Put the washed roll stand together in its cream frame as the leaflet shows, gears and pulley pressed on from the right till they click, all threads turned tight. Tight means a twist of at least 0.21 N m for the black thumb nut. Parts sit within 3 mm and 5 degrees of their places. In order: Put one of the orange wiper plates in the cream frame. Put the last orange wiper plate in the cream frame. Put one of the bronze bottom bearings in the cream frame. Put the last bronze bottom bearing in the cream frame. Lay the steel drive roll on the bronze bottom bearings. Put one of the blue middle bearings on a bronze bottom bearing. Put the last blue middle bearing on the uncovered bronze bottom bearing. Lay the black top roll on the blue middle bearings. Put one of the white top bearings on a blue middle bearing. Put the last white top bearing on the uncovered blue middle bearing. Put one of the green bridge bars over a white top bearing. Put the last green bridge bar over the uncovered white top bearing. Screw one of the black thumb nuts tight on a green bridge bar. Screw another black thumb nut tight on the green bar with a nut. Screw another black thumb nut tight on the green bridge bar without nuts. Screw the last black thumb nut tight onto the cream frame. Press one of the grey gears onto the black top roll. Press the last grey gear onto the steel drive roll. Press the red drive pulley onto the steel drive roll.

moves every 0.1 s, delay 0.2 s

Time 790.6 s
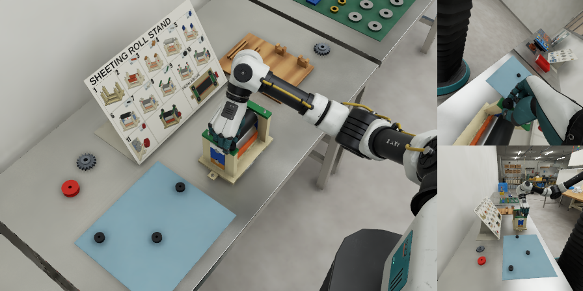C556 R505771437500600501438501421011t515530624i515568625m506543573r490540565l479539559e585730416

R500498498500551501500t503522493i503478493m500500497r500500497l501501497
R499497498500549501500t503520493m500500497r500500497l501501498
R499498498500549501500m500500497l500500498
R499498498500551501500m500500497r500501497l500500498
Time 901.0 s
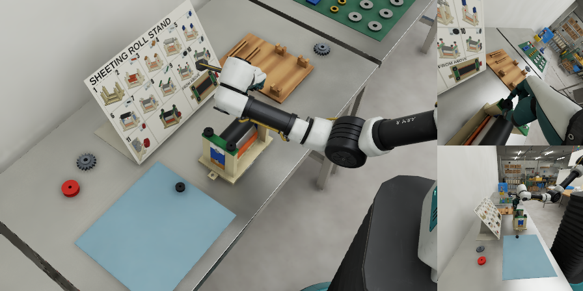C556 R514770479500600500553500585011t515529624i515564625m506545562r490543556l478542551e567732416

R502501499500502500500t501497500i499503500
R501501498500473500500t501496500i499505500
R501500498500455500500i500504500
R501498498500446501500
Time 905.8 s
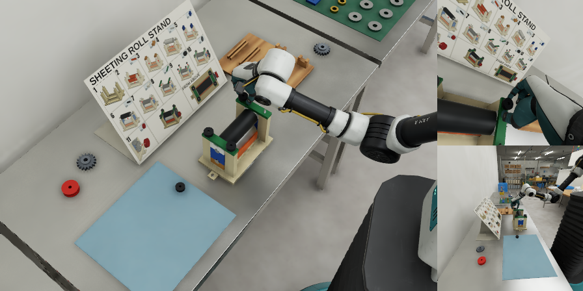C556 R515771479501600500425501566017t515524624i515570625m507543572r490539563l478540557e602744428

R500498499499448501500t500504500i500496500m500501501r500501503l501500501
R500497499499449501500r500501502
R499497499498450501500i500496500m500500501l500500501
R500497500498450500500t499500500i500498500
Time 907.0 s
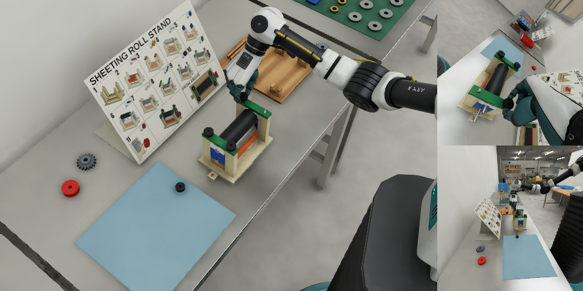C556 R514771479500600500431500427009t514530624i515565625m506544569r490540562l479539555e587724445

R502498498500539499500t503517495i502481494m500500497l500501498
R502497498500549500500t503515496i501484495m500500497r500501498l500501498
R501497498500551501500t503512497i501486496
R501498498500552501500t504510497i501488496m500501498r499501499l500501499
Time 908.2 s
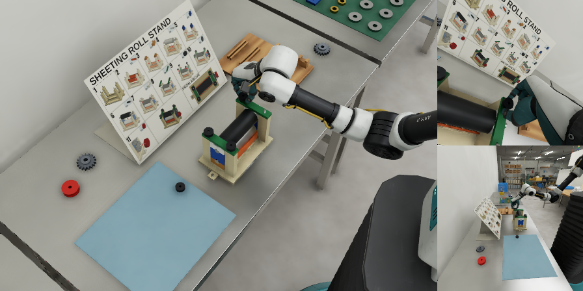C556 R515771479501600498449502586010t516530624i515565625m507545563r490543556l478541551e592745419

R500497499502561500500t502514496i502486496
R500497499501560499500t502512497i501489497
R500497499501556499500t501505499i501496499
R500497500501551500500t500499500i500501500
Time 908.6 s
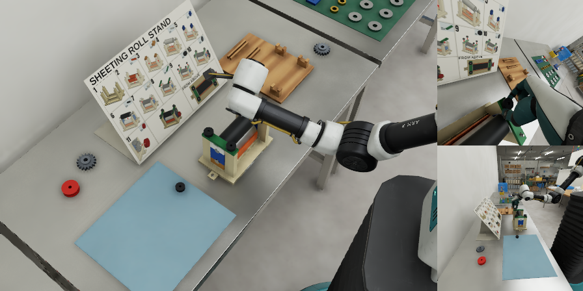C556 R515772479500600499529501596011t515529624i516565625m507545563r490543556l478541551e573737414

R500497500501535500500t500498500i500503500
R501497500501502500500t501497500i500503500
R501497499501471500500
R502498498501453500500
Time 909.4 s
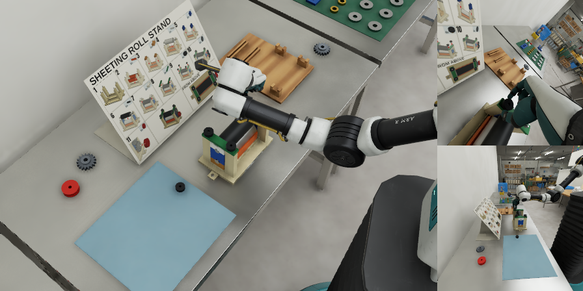C556 R515771479501600499521501598016t515525624i516569625m506545563r490543557l478541552e579741414

R500498499500440501500t500499500m500500505r500500505l501498503
R500498499500441501500m500499503r500500504l500500502
R500498499500442501500m500500502l500500502
R500498499500444501500m500500502r500500502
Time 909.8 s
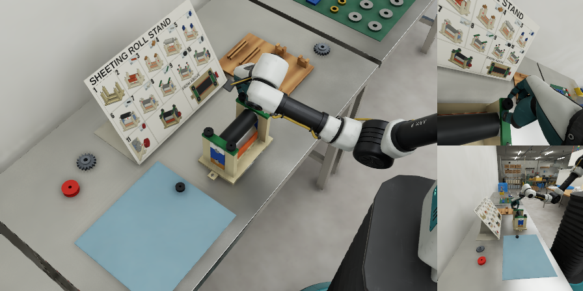C556 R515771479501600500442501581017t515524624i515570625m507543572r490540563l479539556e598745424

R500498499499446501500l500500502
R500498499499447501500t500504500i500495500l501500502
R500497500499449501500r500500501
R500497500499450500500t500504500i500495500
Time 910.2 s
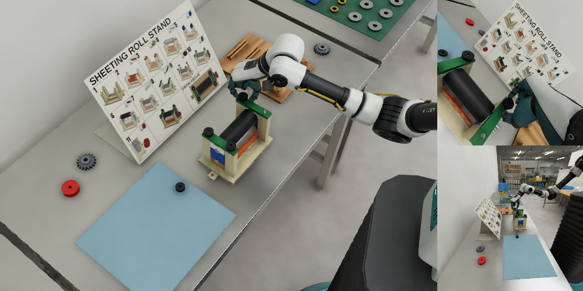C556 R515771479501600501401501517017t515524624i515570625m507543574r490540565l478539558e606738439

R500497500499450500500t500501500i500497499
R500498500499450500500t501507498i502491497m500500499r500500498l500500499
R500497498t501515496i503483495m500500497r500500497l500500497
R501497498499507500500t502520494i504477493r500500497
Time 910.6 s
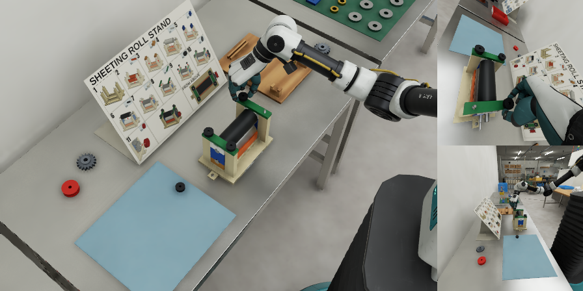C556 R515771480500600501414501449012t515528624i515568625m507543574r490540566l479539559e593728445

R502497498500537500500t502520493i503480493m500500497r500500497l501500497
R503497498500548500500t503522493i503480493m500500497r500500497
R502497498500550501500i502479493m500500497r500500497l501501498
R501497498500552501500t506520494m500500497r500500497l500500498
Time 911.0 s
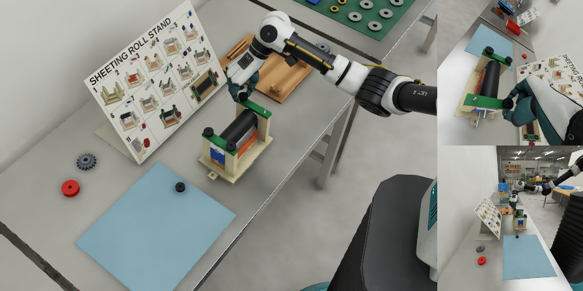C556 R514772479501600500407501462009t513530623i516565625m507543570r490540562l479539556e601732444

R500497498501553500500t506518494i503479493m500500497l500500498
R500497498501554500500t505515495i503482494m500500497r500501497l500500498
R500497498501555500500t504513496i503484495m500500497l500501498
R500497499501558500500t503511497i501486496m500501498
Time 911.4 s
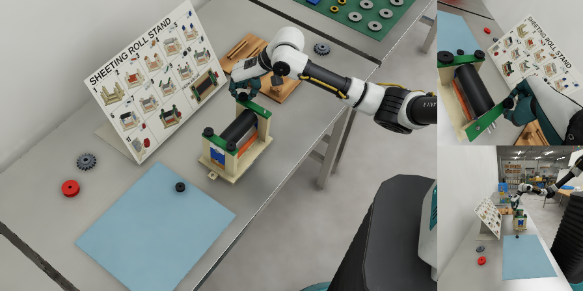C556 R515771479501600499405501532009t514530624i516566625m507543566r490540559l479539553e605742433

R500497499501560500500t503511497i501487496m500501498r499501499l500501499
R500497499501561500500m500501499l500501499
R500497499501561499500m500501499r500501499
R499497499501561499500
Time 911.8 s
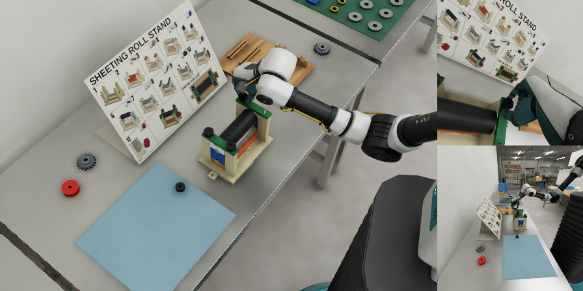C556 R515772479500600499456501590011t515529624i515565625m507544563r490541557l479541552e591745418

R499497499501561499500t502515495i502486496r500501499l500501500
R500497499501559499500t501509498i501492498
R500496499501554499500t501502500i500499500r499500500l500499500
R500496499501549499500t501498500i500502500r500499501l500499500
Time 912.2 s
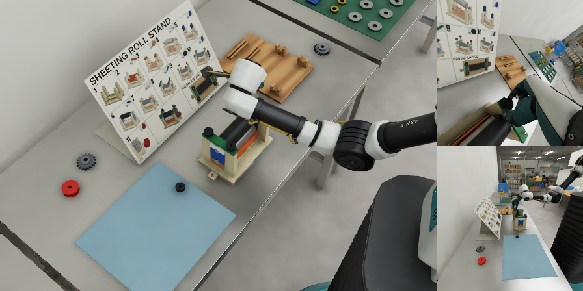C556 R515772479499600499537501593011t514529624i515565625m507545563r490542556l478542551e571736415

R501496499501522499500t502497500i500504500
R501496499501487499500
R502498498500461500500i500501500
R502498498500449500500t500499500m500499503r500500502l501500501
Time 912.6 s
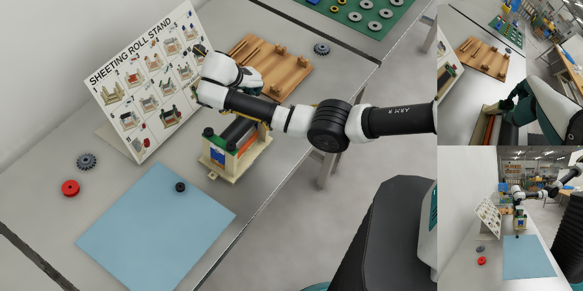C556 R514771480500600500575500566016t515526624i515568625m507545563r490541557l478541551e564728416

R502498499500443500500i500501500m500498507r500498503l501499503
R501498499500441500500m500498507r500499505
R500498499500440501500m499500506l500499506
R500498499500440501500m500500502r500499503
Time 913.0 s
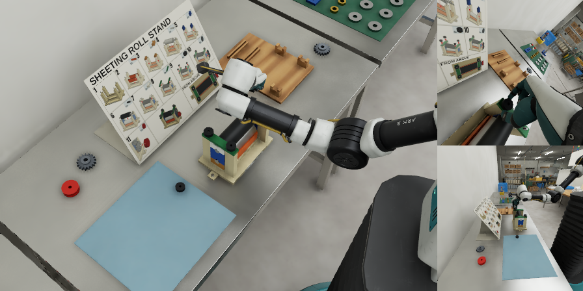C556 R515771479500600499513500599017t516524624i515569625m507543568r490540559l478540553e582742415

R500498499500440501500m500500502r500500502
R500498499500441501500m500500502r500500502l501500502
R500498499500442501500r500500502
R500498499499444501500m500500502r500500502
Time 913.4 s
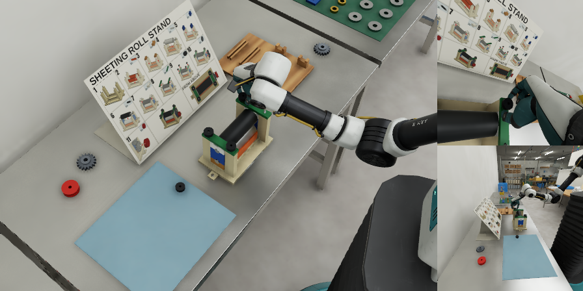C556 R515771479501600500435501576017t516524624i515570625m507543571r490540563l478539558e600745425

R500498499499447500500t500502500i500499500m500501502
R500497500499449501500t500504500i500496500r500501501
R500497500499450501500
R500497500499450500500t499503500i500496500
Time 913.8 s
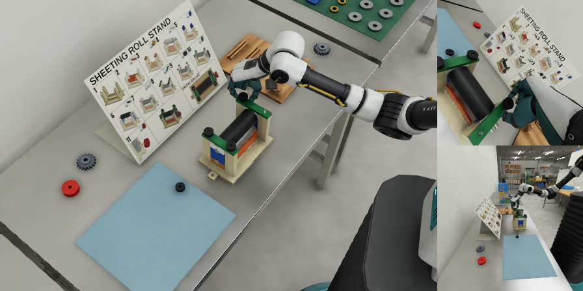C556 R515771479501600501400501510016t516525624i515570625m507543574r490540565l479539559e605737440

R500498499499450500500t499501500i500498500
R500498499499454500500t500508498i501490498m500500498r500500498l500500499
R501498498499484500500t502516495i503482494m500500497r500500497l500500497
R501497498500521500500t502520493i504478492m500500497
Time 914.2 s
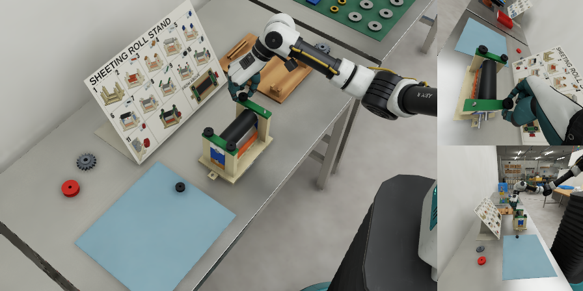C556 R515771480500600501417501444013t515528624i515568626m507544574r490540566l479539559e591727445

R503497498500544500500t500514496i502488496m500500497r500500497l501500497
R503497498500550501500t501515495i502486496m500500497r500500497
R501497498500551501500t503517495i502483495m500500497l501501498
R500497498501551500500t504518494i503479493m500500497r500500497l500500498
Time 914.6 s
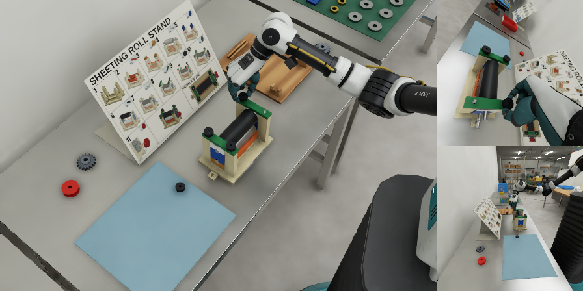C556 R515772479501600500405501469010t514530623i516566625m507544570r490540562l479539556e603733443

R499497498501552500500m500500497l500500498
R499497499501555500500t504519494i503477493m500500497r500501497l500500498
R500497499501557501500i503478493m500500497l500501498
R500497499501559500500
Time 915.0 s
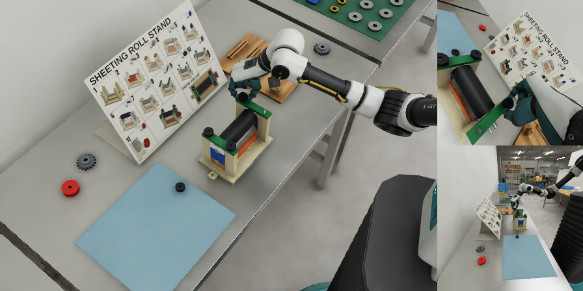C556 R515772479501600499407501538009t515531623i516566625m507544566r491540559l479540553e604742432

R500497499501560500500t502519494i502481494m500501498r499501499l500501499
R499497499501561499500t502516495i502483495r499501499l500501499
R500497499501561499500t501515495i502485495
R500497499501561499500t501514496i502487496r500501499
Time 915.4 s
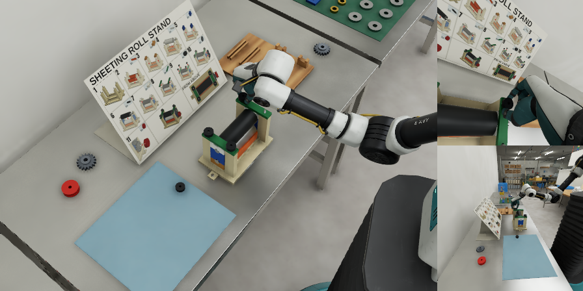C556 R515772479500600499464501593010t516530624i515565625m507544563r490541557l479541551e589745417

R500497499501561499500t501512497i502489497
R500497499501557499500t501506499i501495499
R500496499501552499500t501500500i500501500r500499500
R500497499501544499500t501498500i499503500
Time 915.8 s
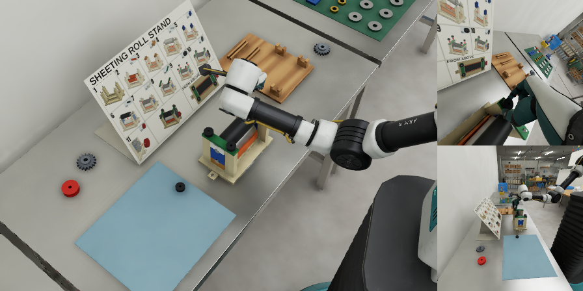C556 R515772479499600499545501589011t515529624i515565625m507545563r490542556l478542551e569734415

R501497499501527499500t501497500i499504500
Ri500502500
R502497499500502500500
hold
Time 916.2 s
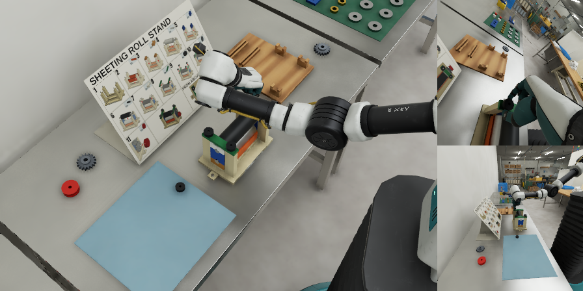C556 R514772479500600500582500557017t515525624i515569625m507545563r490541556l478542551e560723418

Rt501501499
R500498499500489500500
R500498499500471500500
R501499498500457500500
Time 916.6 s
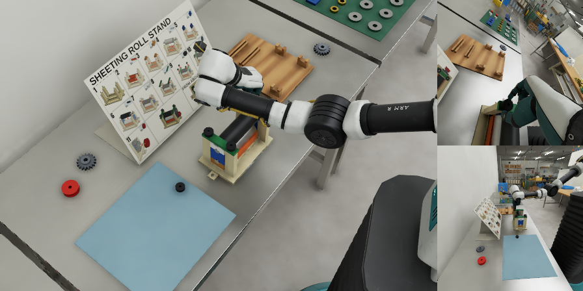C556 R515771479500600500582500557018t515524624i515569625m507545563r490541556l478542551e560724418

R502498498500449500500
R501498498500444500500t500499501m500499502r500500502l500499501
R501498499500441500500t499499501m500499506r500500504l501497503
R501498499500440501500r500499503
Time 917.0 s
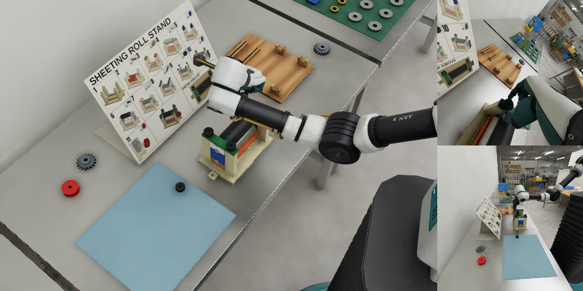C556 R515771479500600499535500594017t516525623i515569625m507545563r490541556l478542551e576739414

R500498499500439501500m500500506r500499506l500499504
R500498499500440501500m499500505l500500503
R500498499500442501500m500499503r500500504
R501498499500443501500m500500502r500500502l501500502
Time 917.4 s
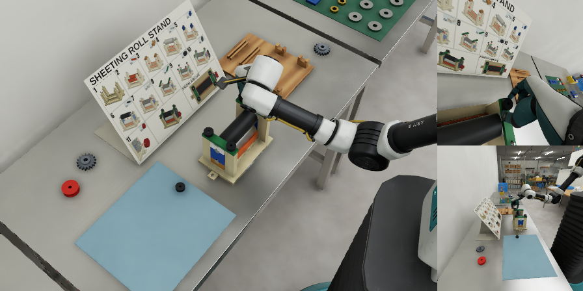C556 R515771479501600500453501588017t515524624i515569625m507544570r490540562l479539555e595746421

R500498499499445501500m500500502r500500502
R500498499499446500500t500501500l500500503
R500498499499448500500t500505500i500496500
R500498499499449501500
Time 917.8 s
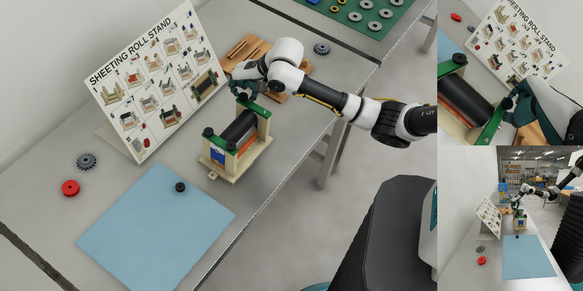C556 R515771479501600501404501529017t515524624i515569625m506543573r490540565l479539558e606739437

R500498499498450501500i500495500
R500498500498450500500t500503499i500496499
R500497500499453500500t501511496i502488496m500500498r500500498l500501498
R501497499499481500500t501519493i503481493m500500497r500500497l501500497
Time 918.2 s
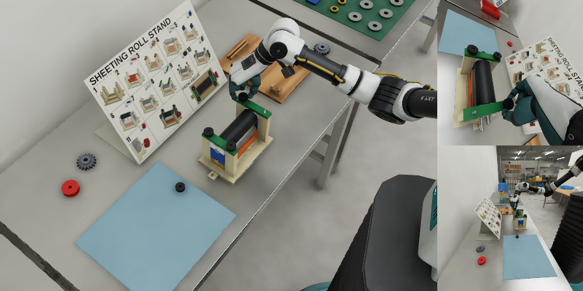C556 R515772479500600501408501460012t515528625i515567626m506543574r490540566l479539560e596730444

R501497498500518500500t501519494i503480494m500500497l501501497
R502496498500542500500t501520494i503481494m500500497r500500497l501501497
R502496498500549501500t502520493m500500497r500500497
R501497499500551501500i503480493m500500497r500500497l500500498
